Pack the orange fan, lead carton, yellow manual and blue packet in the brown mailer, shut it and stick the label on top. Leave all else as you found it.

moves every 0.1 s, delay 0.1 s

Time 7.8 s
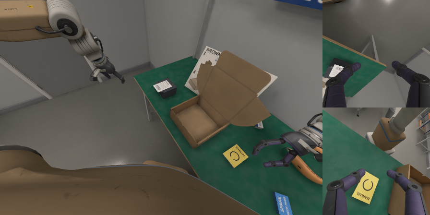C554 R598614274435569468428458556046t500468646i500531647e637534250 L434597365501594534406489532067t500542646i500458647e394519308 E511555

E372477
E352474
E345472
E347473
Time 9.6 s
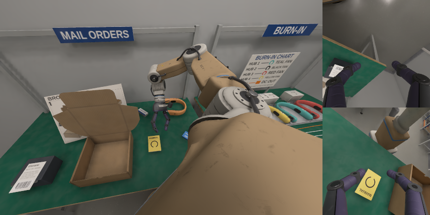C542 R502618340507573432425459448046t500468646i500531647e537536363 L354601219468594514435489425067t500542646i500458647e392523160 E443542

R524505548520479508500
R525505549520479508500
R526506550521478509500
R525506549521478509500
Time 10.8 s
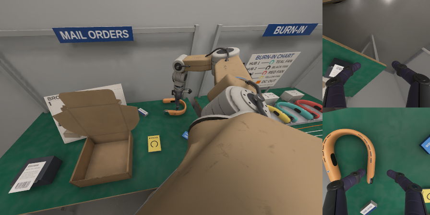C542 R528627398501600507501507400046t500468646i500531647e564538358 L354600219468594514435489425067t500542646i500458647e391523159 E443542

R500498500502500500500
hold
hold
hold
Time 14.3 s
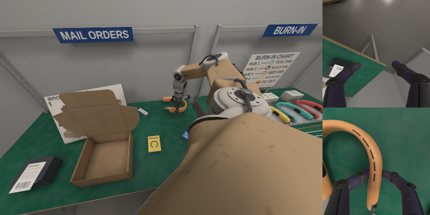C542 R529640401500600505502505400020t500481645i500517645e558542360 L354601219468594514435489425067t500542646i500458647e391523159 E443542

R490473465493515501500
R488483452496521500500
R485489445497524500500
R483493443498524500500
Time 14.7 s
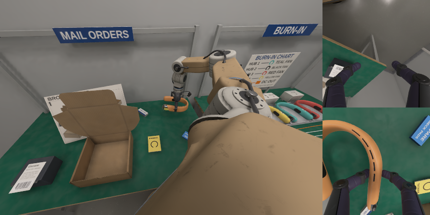C542 R524629386499600495479495402020t500481645i500517644e565540358 L354601219468594514435489425067t500542646i500458647e391523159 E443542

R481493442498524500500
R478494442499522500500
R475495443499520500500
R473496444499517500500
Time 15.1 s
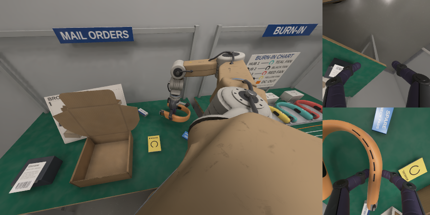C542 R517627367497600494452494412020t500481645i500517644e567540357 L354601219468594514435489425067t500542646i500458647e391523160 E443542

R471496446499514500500e468493511 Le500500502
R467495447500513500500e455490513
R465493450500512499500e442488512
R463491450500512498500
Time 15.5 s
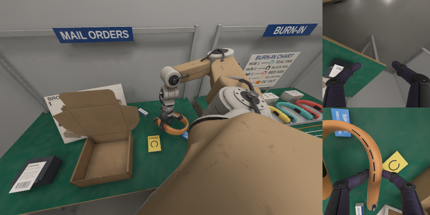C542 R505626345496600495435494424019t500481645i500517644e556538361 L354601219468594514435489425067t500542646i500458647e391523160 E443542

R462489453500513497500
R460488454500513496500e418481492
R459487456500514496500e421478483
R458485460500514496500e430481476
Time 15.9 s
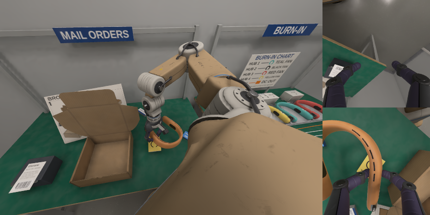C542 R490623326499600496422497437020t500481645i500517644e526532362 L354601219468594513435489425067t500542646i500458647e392523160 E443542

R456483460500515496500e436481470
R454482463500514496500e443479465
R453483467500514496500e452483465
R450483474500513497500e460489466
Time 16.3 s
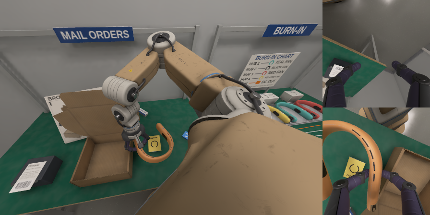C542 R470616309505600496410503456019t500481645i500517644e495522346 L354601219468594514435489425067t500542646i500458647e392523160 E443542

R448485482500512499500e467492468
R445486491500511501500
R444487499501510503500
R444489508501508504500i500465481
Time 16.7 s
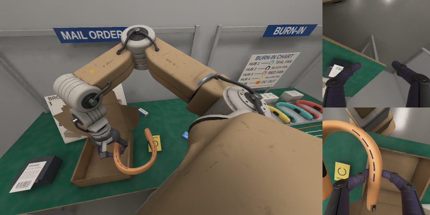C542 R451611303506600495405504470020t500481645i500517644e486520337 L354601219468594514435489425067t500542646i500458647e392523160 E443542

R446491514502506506500
R447492520502505507500
R450493522503504507500
R460494520502503506500
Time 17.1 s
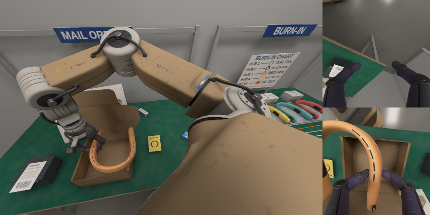C542 R427608307499600496402499480020t500481645i500517644e478521325 L355601219468594514435489425067t500542646i500458647e392523160 E443542

R472495514502502504500
R488496508
R497497504
R503498502501500501500
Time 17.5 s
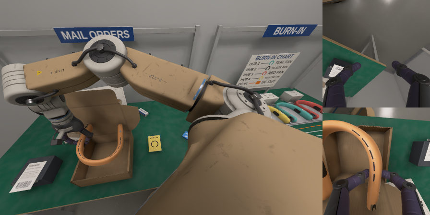C542 R414606312494600498402494483020t500481645i500517644e473523316 L355601219468594514435489425067t500542646i500458647e393523160 E443542

hold
hold
R503509501500500501500
R504521501500500502500
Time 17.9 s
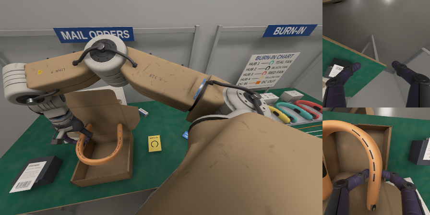C542 R414606313492600499402492483020t500481645i500517644e473524318 L355601219468594514435489425067t500542646i500458647e392523160 E443542

R504532501499500503500
R505537502499501504500
R505541502499501505500
R504541502500500506500
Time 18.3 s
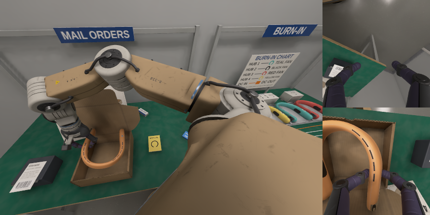C542 R414619313488599498402488484020t500481645i500517644e474531323 L355601219468594514435489425067t500542646i500458647e392523160 E443542

R504538501500500506500
R503536501499500507500e506525510
R502532501498500508500e508523511
R502527501498500510500e509520513
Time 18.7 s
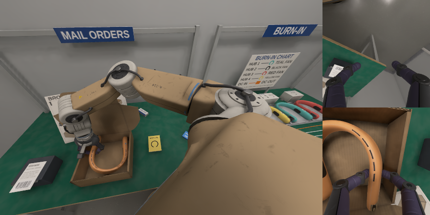C542 R414635314479598497403479484020t500481645i500517644e476541328 L355601219468594514435489425067t500542646i500458647e392523160 E443542

R502523500499500510500
R502520500499500510500t500523489i500461477
R502517500499500509500
R501515501498500508500t500514494i500467483
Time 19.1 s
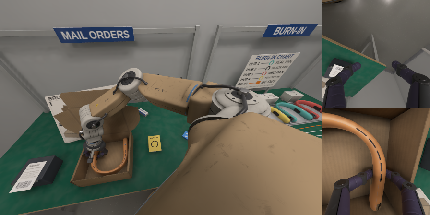C542 R414647314466594495407466485019t500487642i500522648e481550334 L355601219468594514435489425067t500542646i500458647e392523160 E443542

R501509500t500503499i500487495
R501502501t500496502i500499499
R501499500500500502500t500493503i500500499
Rt500493502i500501499
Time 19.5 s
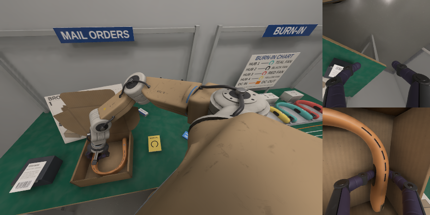C542 R413650314462592494409461485021t500488641i500525649e483553335 L354601219468594514435489425067t500542646i500458647e392523160 E443542

R502498500
hold
Rt500501500i500500499
hold
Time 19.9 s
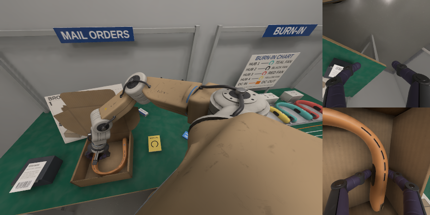C542 R413650314461592494409460485029t500481643i500527648e483553336 L354601219468594514435489425067t500542646i500458647e392523160 E443542

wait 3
R503499501i500499500
hold
hold
R502498501i500498500
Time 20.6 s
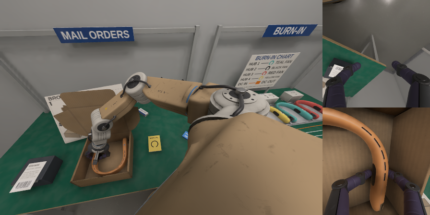C542 R414650314460592494410460485029t500482643i500528648e483553336 L354601219468594514435489425067t500542646i500458647e392523160 E443542

hold
R502497501
R506490501
R510480501i500498499
R513471502
R514465502i500498499
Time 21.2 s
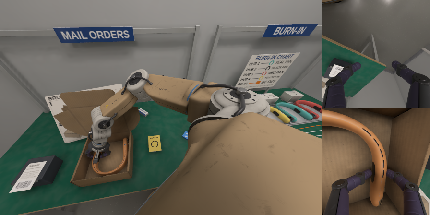C542 R416645314460592494410460485027t500482643i500527648e486548340 L355601219468594514435489425067t500542646i500458647e392523160 E443542

R514457502t500497501i500501500e509469512
R515451501t500491502i500504500e511464511 Le499502503
R523451500501499499500t500484503i500510500e515464512
R535457499502498499500t500486502e522469515
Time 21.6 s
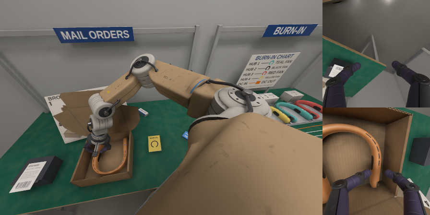C542 R421630315460591494410459485030t500479644i500526647e490538344 L354601219468594514435489425067t500542646i500458647e392523160 E443542

R547468501503497499500e526475516
R553477503503497498500t500496500
R554487509504495497500
R554493515505493496500
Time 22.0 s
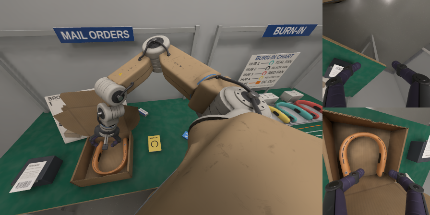C542 R437616316460592496410461481052t500466646i500535647e501527352 L354601219468594514435489425067t500542646i500458647e392523160 E443542

R553499522506492495500
R551502527507491495500
R549505529507490495500e541501512
R549507532507490494500
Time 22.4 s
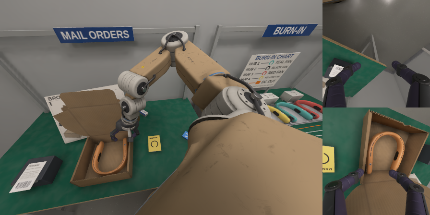C542 R458615324465594500411467468054t500465646i500535647e517526358 L354601219468594514435489425067t500542646i500458647e392523160 E443542

R546508533506490495500
R545509534506491495500
R544510536506492496500
R542510537506493497500
